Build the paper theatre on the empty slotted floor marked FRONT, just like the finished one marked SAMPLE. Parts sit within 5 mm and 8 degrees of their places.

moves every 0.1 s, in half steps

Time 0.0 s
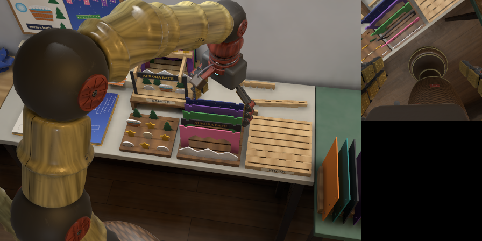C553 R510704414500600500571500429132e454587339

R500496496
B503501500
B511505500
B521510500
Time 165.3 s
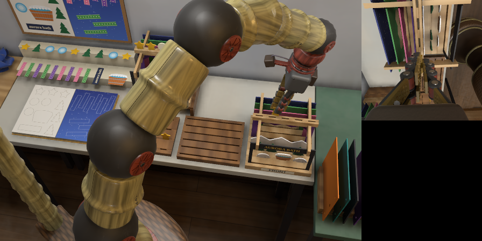C553 R553738439481598503480499402002e499611380

hold
hold
hold
R488498501
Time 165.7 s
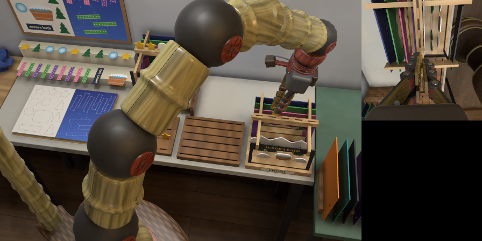C553 R553738440481598504480500402002e499611380

R475500503
R459504507
R450504510
R454504511
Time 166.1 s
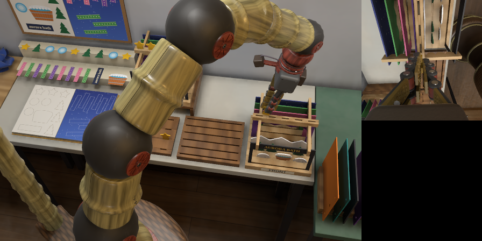C553 R545739442481598504480500402002e495610381

R467504508
R481504504
R492506499
R500506496
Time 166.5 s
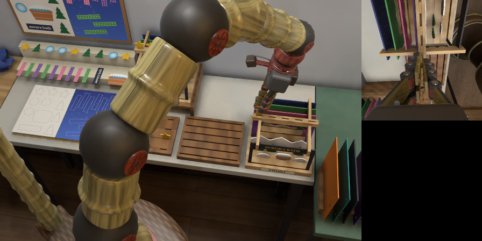C553 R542741443481598504480500402002e494610382

R500506496
R502504496
R504500496
R502496496498500496500
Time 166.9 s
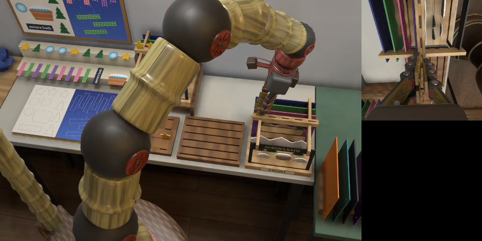C553 R542742443481598504480500402002e494610382

R498496498499500490500
R494498499498500482500
R492500499497500477500
R490502499495500475500
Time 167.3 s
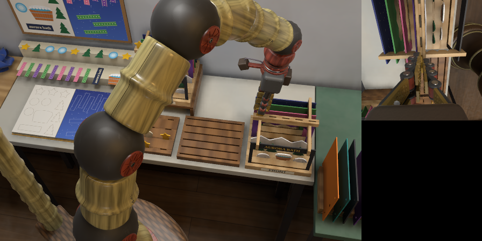C553 R541742443493600502480500402002e490608382

R492506499496500479500
R494508499497500488500
R498506498
R500504496
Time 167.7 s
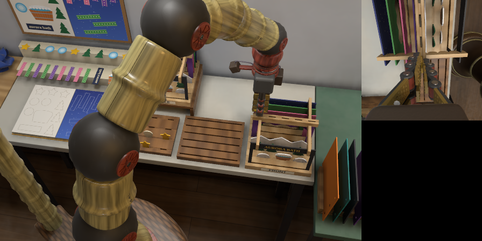C553 R540744443501600499480500402002e486607382

hold
hold
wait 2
R500498498500500500510
R500498498502500500507
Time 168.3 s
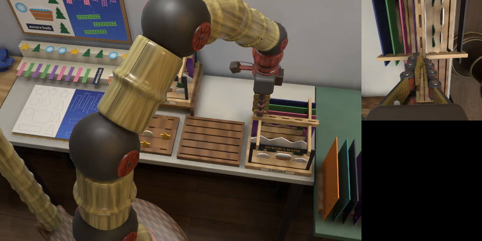C553 R540744443501600500480500402002e487607382

hold
R498498496
R498496496500500500500
hold
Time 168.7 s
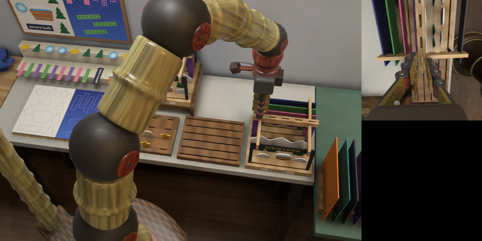C553 R540744443501600500480500402013e487607382

R500486498
R500468498
R496444498
R484424496
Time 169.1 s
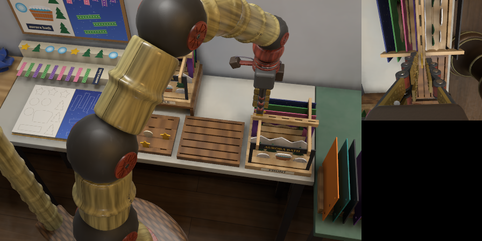C553 R540738443501600500480500402013e485605380

R462424500
R434446500
R409476504498500498500
R397500504498500496500
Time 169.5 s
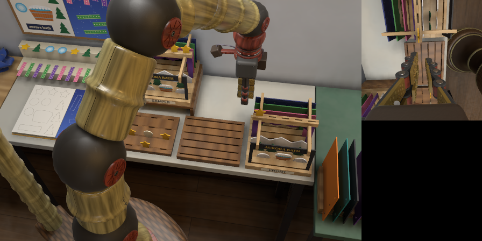C553 R529729444502600500480501402013e475599375

R391516504498500496500
R391528504500500496500
R393534504500500496500
R395540502500500496500
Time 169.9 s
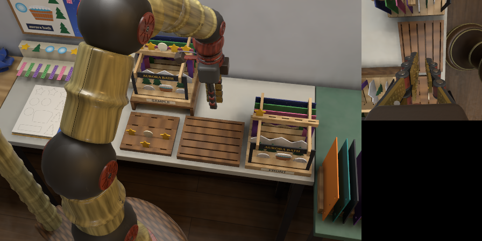C553 R504735446507600499480501402013e466597374

R397542502500500496500
R399546503500500498500
R403552503500500498500
R405558503500500498500
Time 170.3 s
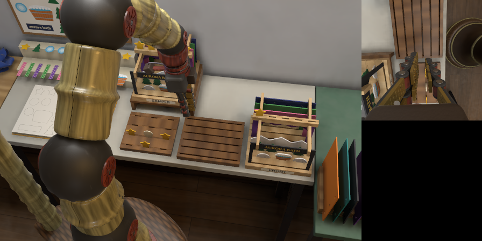C553 R484745447510600499480501402013e459599378

R411568502
R421576501500500500500
R439578501
R460570499
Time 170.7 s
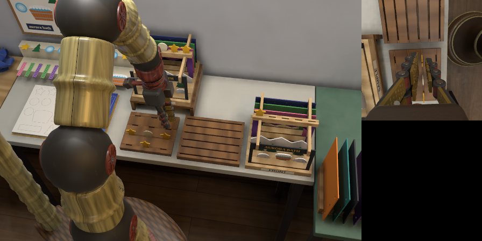C553 R469761448511599498480500402013e453606388

R480554500
R492536497
R498518498
R500506496502500500500
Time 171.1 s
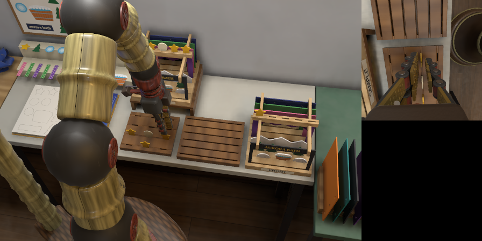C553 R468768448510599498480500402013e453610393

R500498498
hold
hold
R500506498
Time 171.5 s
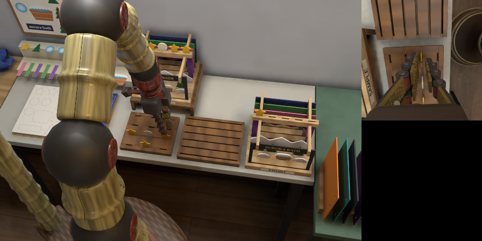C553 R468768448510599499480501402013e453610393

R500516500
R500524500
R500526500
R500526496
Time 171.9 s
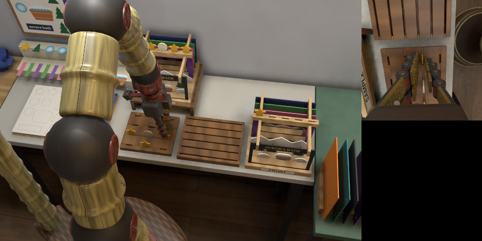C553 R468773449510599499480501402013e453613396

R500526496
R500518498
R500512498502500500487
R500506498
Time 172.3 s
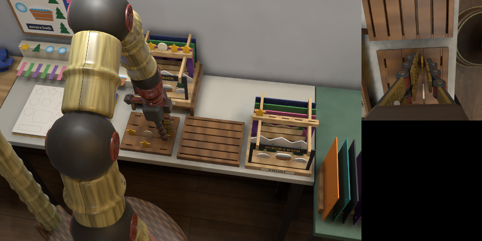C553 R468777449510599499480501402013e454616399

hold
R500500498500500500500
hold
hold
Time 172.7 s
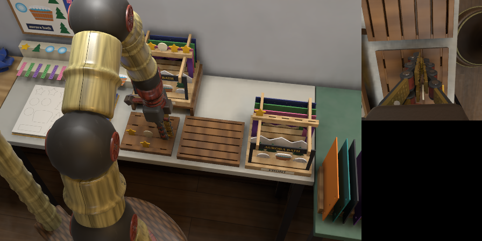C553 R468778448510599499480501402003e454617400

hold
hold
hold
R500486498
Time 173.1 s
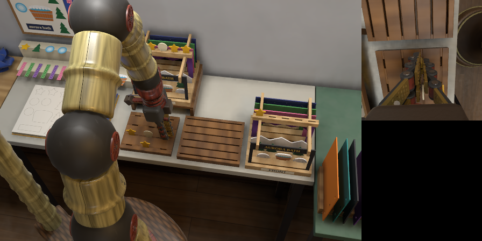C553 R468778449510599499480501402002e454617400

R500470498
R502450496
R511436495
R531420495
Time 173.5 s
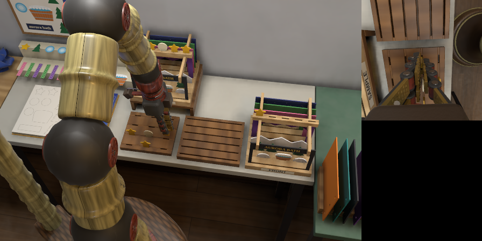C553 R468770448510599500480502402002e454612394

R553410494
R576410491500500502500
R588418488500500504500
R596428489499500506500
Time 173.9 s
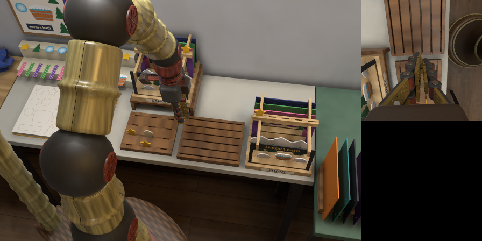C553 R484751447508600500480502402002e458603383

R600436491499500506500
R604442490499500508500
R606444490499500508500
R608448488501500508500
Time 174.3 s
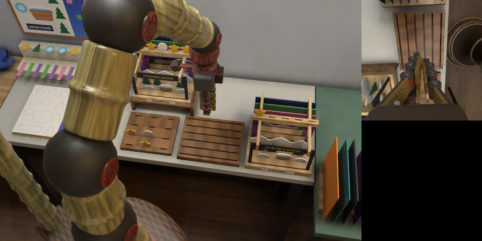C553 R505740445501600500480501402002e467599377

R608452488501500508500
R610456486501500508500
R612458487501500508500
R612464489501500508500
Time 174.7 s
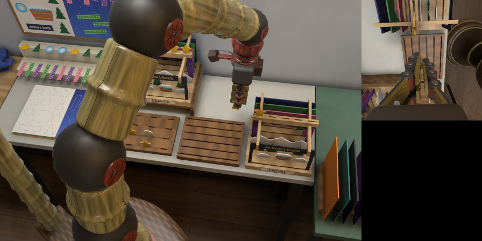C553 R527732443495600502480501402002e476600375

R612472489501500508500
R612488489501500506500
R606504488
R580524489500500500500
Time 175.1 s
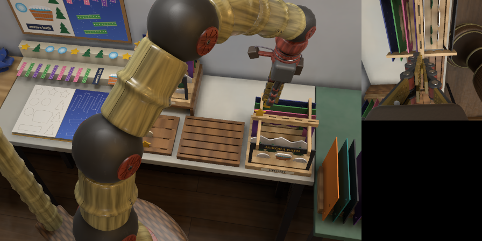C553 R549731441490599502480500402002e489605378

R551538492
R523538495500500498500
R508526497
R500512498
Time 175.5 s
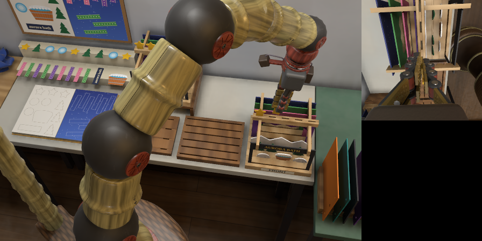C553 R554738440490600502480500402002e495609380

hold
hold
hold
R490502499
R484508500
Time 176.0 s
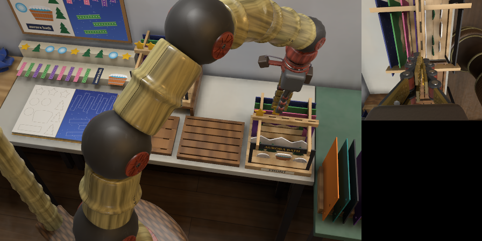C553 R553738440491600502480500402002e495610380

R486510500
R494508499
R498506498
R500506498
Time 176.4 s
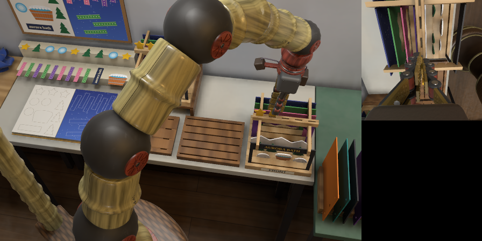C553 R551741441491600502480500402002e495610381

R502502496
R504500496
R502498496500500496500
R498498498499500492500
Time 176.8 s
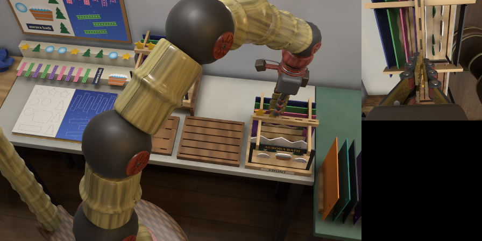C553 R552742441491600502480500402002e495611381

R494498499496500483500
R492498499495500477500
R490502499495500475500
R490504499496500479500
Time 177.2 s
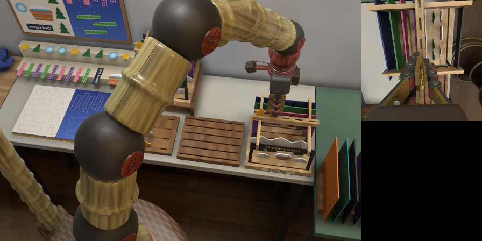C553 R551742441505600499480500402002e490608381

R494508497
R498508500500500496500
hold
hold
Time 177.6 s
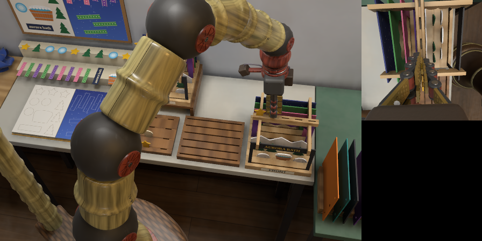C553 R550744441510600498480500402002e488608382

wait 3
R500498496500500500510
R500498496500500500507
hold
hold
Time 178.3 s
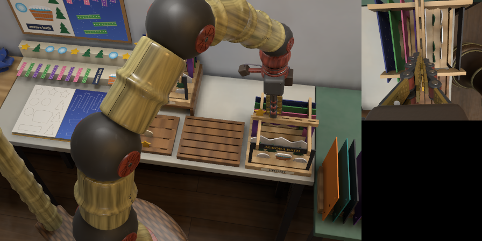C553 R550744441510600498480500402002e488608382

hold
hold
hold
hold
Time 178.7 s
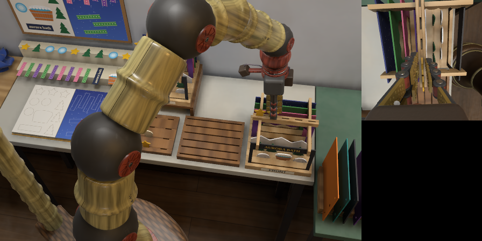C553 R550744441510600498480500402013e488608382

R498484498
R500462498
R492438499
R478424497
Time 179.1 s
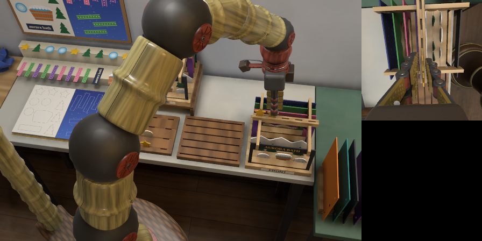C553 R550739441510600498480500402013e486606380

R450430500
R419450505
R392478508
R382496511
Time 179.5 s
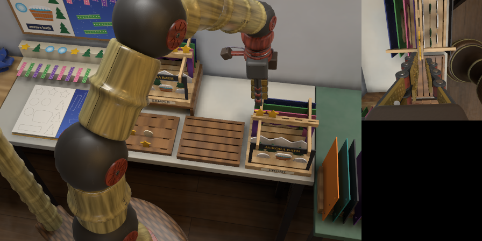C553 R535728443510599499480501402013e476599375

R380510508
R382520509
R384526507
R384530507
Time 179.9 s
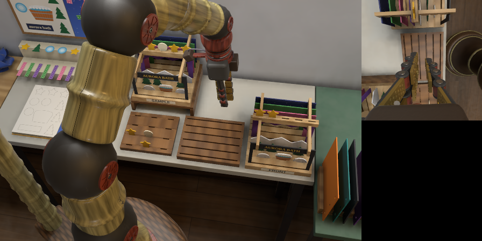C553 R511732445510599498480500402013e466597374

R384532509502500500500
R382536509
R384538509
R386542507
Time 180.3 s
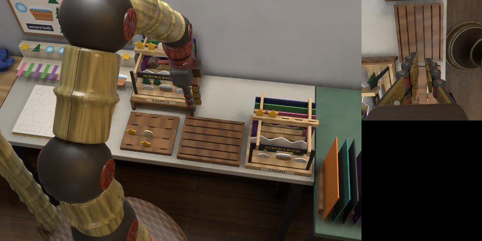C553 R488739448512599498480501402013e458598376

R390548508
R392554508
R396562508
R403570507
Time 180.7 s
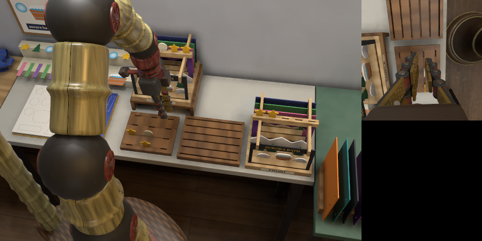C553 R467750450511599498480501402013e451602383

R419574505
R443574504
R468562500
R486542498
